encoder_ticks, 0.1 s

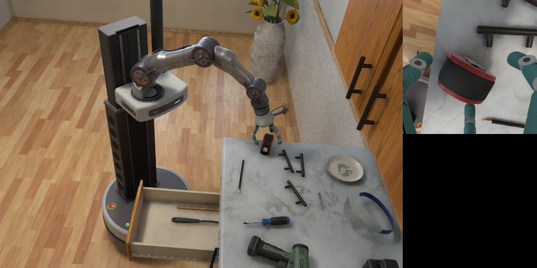R joints -26 52 72 34 86, 547 239 417, 33 16 -93, 50 -87 3, 90, tips 0 -52 123, 45 26 123, -45 26 123. Torso joints 676. Camera 1175 -745 1461, -53 51 -68, 66 75 5
1752,2634,2871,2440,3024,90,0,-52,123,45,26,123,-45,26,123,676

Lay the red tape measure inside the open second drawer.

1744,2704,2739,2581,3044,90,0,-52,124,45,26,123,-44,25,123,676
